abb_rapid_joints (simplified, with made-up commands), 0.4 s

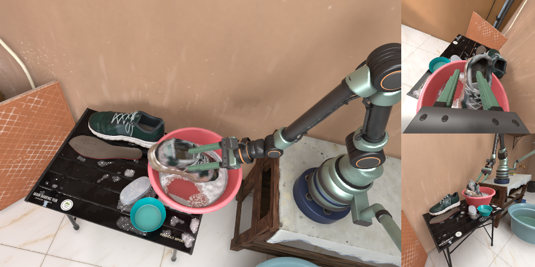R joints -4 20 146 -40 167, 433 30 703, 80 6 -59, 20 -96 18, 40. Camera 452 429 1401, -3 -58 -82, -97 -18 16
MoveAbsJ [-4.0,20.3,146.1,-40.1,167.2], v10, fine, tool0;
g_MoveTo 40.1;

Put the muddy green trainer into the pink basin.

MoveAbsJ [-4.3,18.2,146.1,-37.0,167.3], v40, fine, tool0;
